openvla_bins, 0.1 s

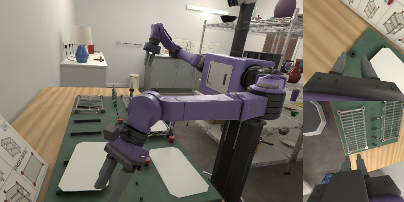R -25 -235 1148, -29 92 25, -91 -19 -36, 20. L -101 205 422, -44 89 -10, -72 -28 63, 42. Base. Camera 407, 10 -94 -32

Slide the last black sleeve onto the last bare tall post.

128 128 128 128 128 128 54 128 128 128 128 128 128 114 128 128 128
